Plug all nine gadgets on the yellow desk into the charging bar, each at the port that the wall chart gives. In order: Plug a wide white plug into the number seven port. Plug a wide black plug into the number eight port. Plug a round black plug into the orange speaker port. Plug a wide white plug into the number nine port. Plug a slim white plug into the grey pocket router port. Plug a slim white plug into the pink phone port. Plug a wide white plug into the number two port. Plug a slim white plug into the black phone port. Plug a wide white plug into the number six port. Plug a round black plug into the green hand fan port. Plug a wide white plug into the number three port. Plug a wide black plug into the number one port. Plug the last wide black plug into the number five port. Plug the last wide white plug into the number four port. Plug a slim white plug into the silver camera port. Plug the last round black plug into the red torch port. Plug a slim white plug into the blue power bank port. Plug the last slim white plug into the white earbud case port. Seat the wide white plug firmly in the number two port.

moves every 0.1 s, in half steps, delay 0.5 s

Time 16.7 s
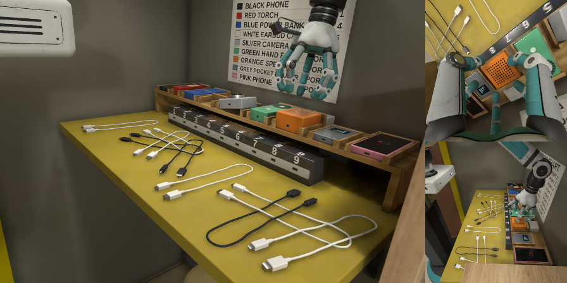C520 R556528423482597486575523562082t500451647i546485647m529539647r471539647l454485647e485421396

R498498500r495507500l491497500
Rl494498499
hold
hold
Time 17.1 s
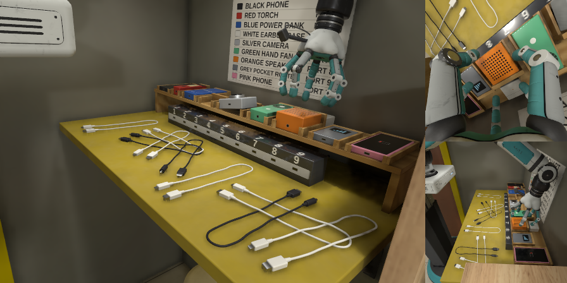C520 R559531426482597486575523562109t500437647i559481647m537550647r463551647l441481647e486425398

R498498500
R496498502
hold
hold
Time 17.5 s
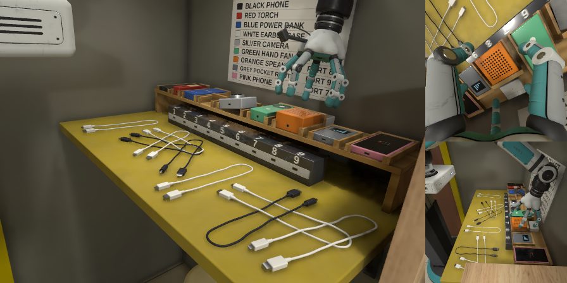C520 R559531426482597486575522562129t500427647i569478647m542559647r457559647l431477647e486425398

R498498498
hold
R500502498
R502508498
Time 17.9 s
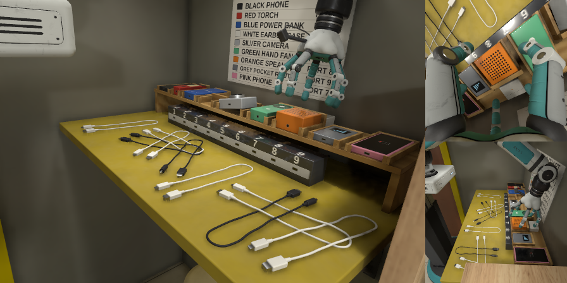C520 R559531426482597486575522562129t500427647i569478647m543559647r457559647l430477646e486424398

R502516500498502500500
R504522500
R502524500
R500522500
R498518500
R498518498
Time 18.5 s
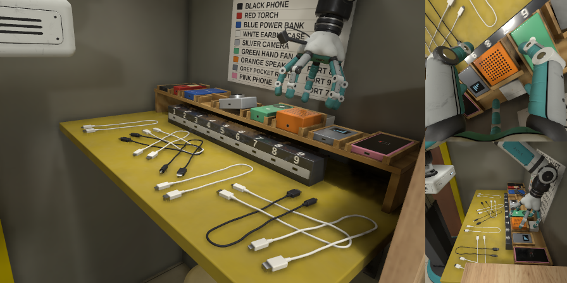C520 R560533426482597486575523562129t500427647i569478647m543559647r457559647l430477646e487426398

R498514498
R500508498
hold
hold
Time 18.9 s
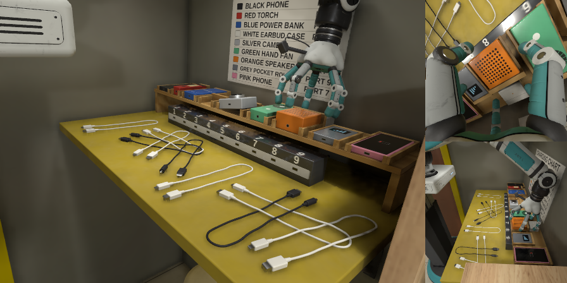C520 R560539427482597485576523561129t500427647i569478647m543559647r457559647l430477646e489430399

Rt500502499r499501499l501501500
Rt500505499i497501499m498497499r501498499l505502500
Rt500509500i494502500m496495500r504495500l508503501
Rt500510500i491503500m494492500r506493500l510503500
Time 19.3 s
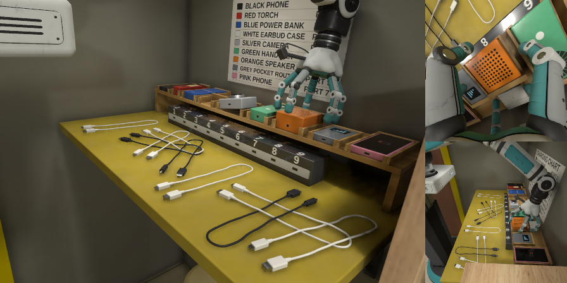C520 R560541427482597485576523561129t500428647i569478647m543559647r457559647l430477646e489431399

Rt500508500i490503500m497496500r507491500l505501500
Rt500505500i496501500m497496500r503496500l504501500
Ri496501500m500501500r499501500l504501500
Rt500495500i497501500m496496500r503497500l506502500
R498498500t500499501i490503500m492490500r507491500l511504500
Rt500505500i484505498m488484498r512484498l517506498
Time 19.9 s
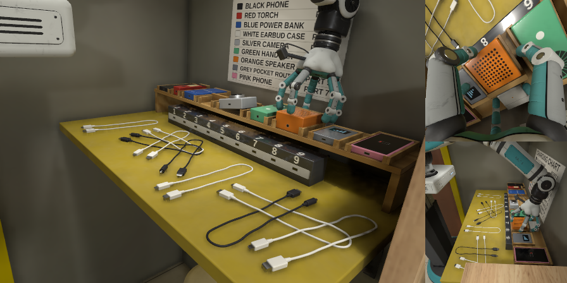C520 R560541427482597485576523561112t500438646i561480647m538552647r462553647l439480647e489431399

Rt500509500i484505498m487485498r513485498l516505498
Rt500494500i505498500m498503500r502503500l494498500
Rt500498499i509497500m499506500r500506500
R498498496t500498499i511497500m499507500r501507500l486495501
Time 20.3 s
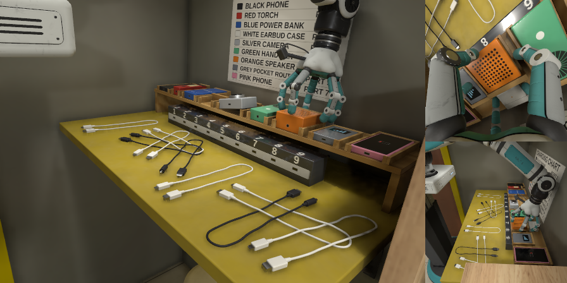C520 R560541427482597485576523561109t500437647i555482647m537549647r463549647l445482647e489431399

Ri505499500m497505500r503505500l494498500
Rt500501500i501500500r504504500
Rm496502500r505503500
Rr505501500
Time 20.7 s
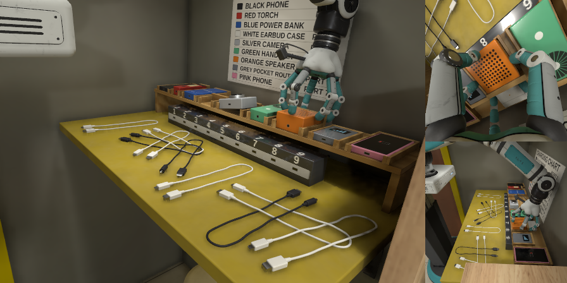C520 R560541427482597485576523561104t500438647i553482646m537546647r462545647l449484646e489431399

Rm495500500r505500500
Rm495499500r506499500
R498494498m494498500r506498500
R498490498r506497500
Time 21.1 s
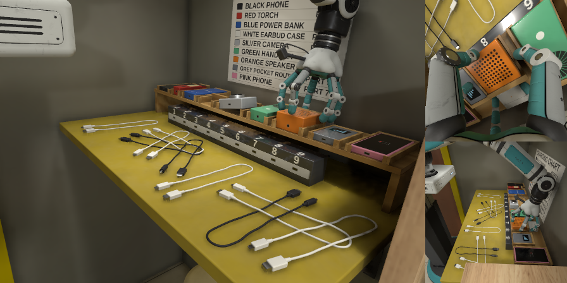C520 R560541427482597485576523561108t500441646i558481646m537551646r463551646l444482646e489431399

R498480498m493497500r507497500
R498468500m493496500r507496500
R496456500
R494448497m492496500r508496500
R492446499
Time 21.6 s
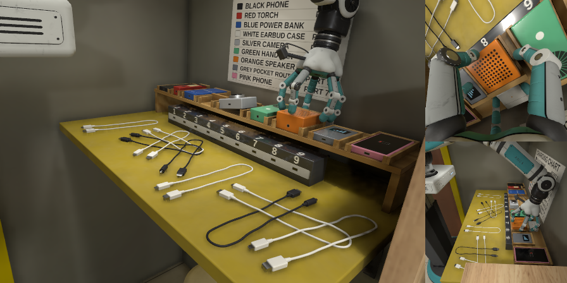C520 R560540427482597485576523561108t500441646i557481646m537551646r463551646l444482646e489431399

R488450503m491496500
R470460515r509497500
R448474528m491497500
R429486540
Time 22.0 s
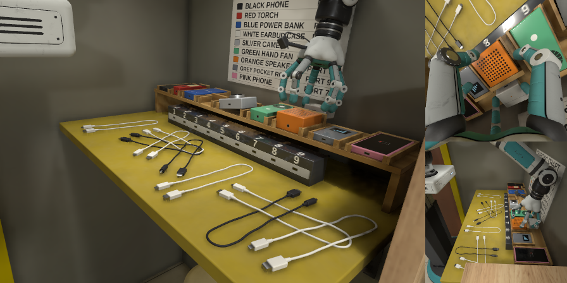C520 R560532427483597485576523561106t500441646i557481646m537549647r463549647l444482646e487426398

R418494547m490497499r510497499
R414498551500498500500
R414498551
R416498551m489498499r511498499
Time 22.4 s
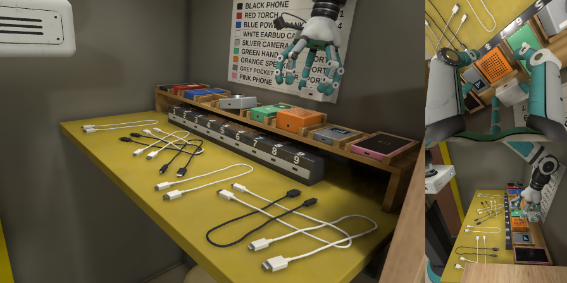C520 R554524430483597485576523561104t500441646i557481646m537548647r463548647l444482646e482418399

R416498549
R414498549
R414498551m488499499
R416498551r512498499
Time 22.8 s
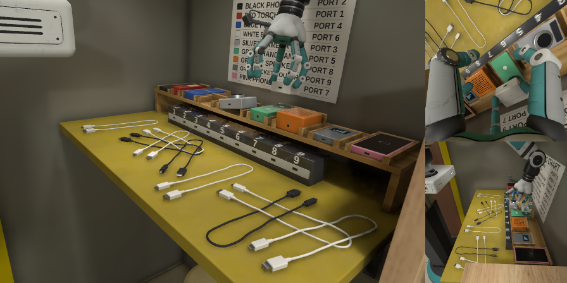C520 R535523441483597485575523562103t500441646i557481646m537547647r463548647l444482646e472409403

R416498549
R416498549502498500500m487499499
R416500549r513499499
R429506540
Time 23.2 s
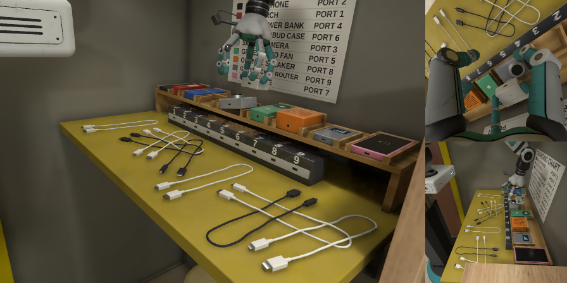C520 R516523453483597485575523562104t500441646i557481646m537547646r464548646l444482646e463404408

R448514530
R472524517m486498499
R491534507r514499499
R500532500
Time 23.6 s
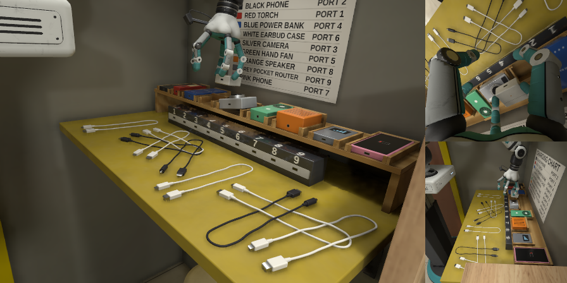C520 R497524465484597485575522563104t500441646i557481646m536548646r464548646l444482646e454401413

R500520498m485498499
R500510498
Rr515499499
Rm484497499
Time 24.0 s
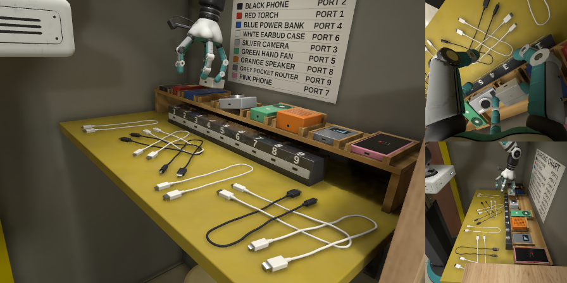C520 R490529470483597485575523563104t500441646i557481646m536548646r464548646l444482646e453403417

R500496496
hold
Rr516498499
R500500498502500498500m483497499
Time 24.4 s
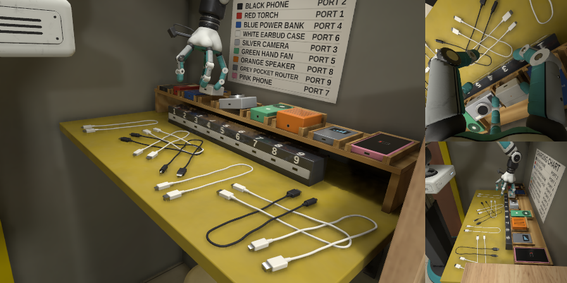C520 R490533470483597485575523563104t500441646i557481646m536549646r464548646l444482646e454405418

R498504498507500495500
R498508496509502493500r517497499
R498510496511502491500
R498510496513502491500
R498508496511502491500m482497499r518497499
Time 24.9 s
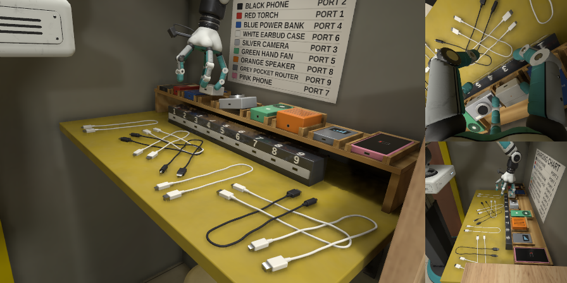C520 R490533470484598486575522563105t500441646i557481646m536549646r464549647l444482646e454404418

R500508496511502491500
R500506498509500493500
R500504498506500497500
R500502500m481496498r519497498
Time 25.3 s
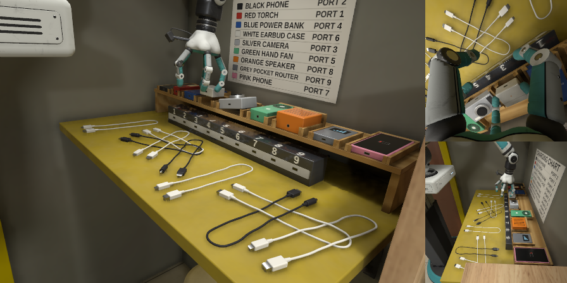C520 R490535470489599494577512563105t500441646i557481646m536549647r464549647l444482646e452402416

R502502498
R502502496504500500500
R502502496504500502500r519497498
R503500494
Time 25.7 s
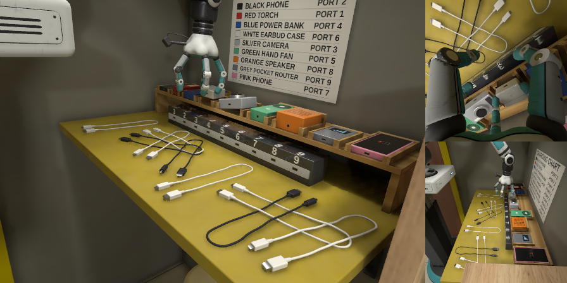C520 R490537470494600500577505563105t500441646i557481646m536549647r464549647l444482646e451400415

R502500496r520497498
R500500498496500500500m480496497
R500500500490500499500
R500502500490500499500
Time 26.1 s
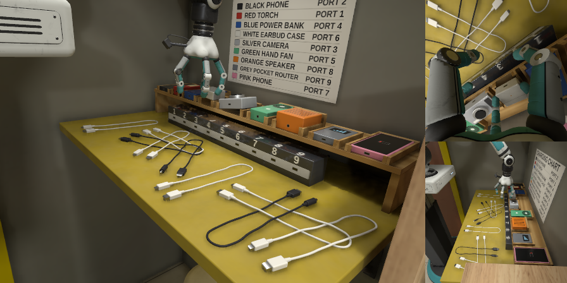C520 R491538471493600502577504563104t500441646i557481646m536549647r464548647l444482646e452401415

R498502500494500499500m480496497
Rm479496497r521496497
R500496498498500500500
hold
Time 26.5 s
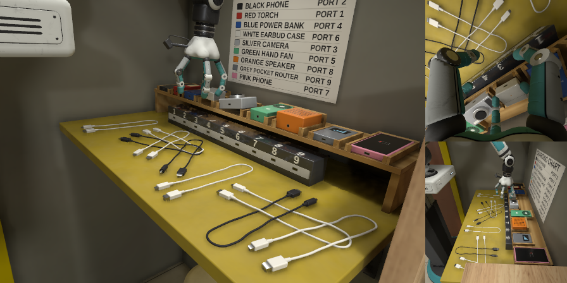C520 R491539471493600498577507563104t500441646i557481646m536548647r464548647l444482646e453402416

hold
R498502496
R498504496m478496497r522497497
R498508496
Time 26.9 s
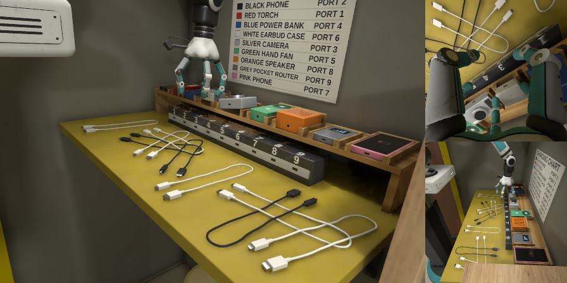C520 R491539471493600494577509563104t500441646i557481646m536548646r464548647l444482646e453403417

R500510498
R500508498
R500504498
Rm477496497
